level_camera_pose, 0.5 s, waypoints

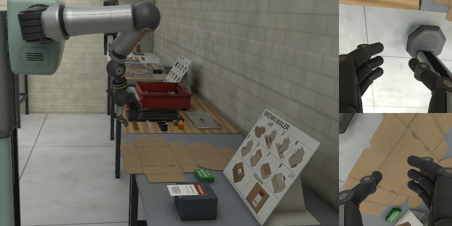R -141 449 1663, 24 94 26, 55 -35 76, 40, tips 0 -31 145, 23 27 147, 0 27 147, -23 27 147. L -288 223 2098, 0 100 0, 17 0 -98, 40, tips 0 30 145, 23 -27 147, 0 -27 147, -23 -27 147. Base. Camera 1415, 1 24 97, 100 -5 0
R465612666524594526555465576040t500500500i500500500m500500500r500500500 L428556775500600500517500402040t500500500i500500500m500500500r500500500 B500500500

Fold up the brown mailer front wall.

R462625661530591528565459564041t500501500i500501500m500501500r500501500 L428556775500600500517500402039t500499500i500499500m500499500r500499500
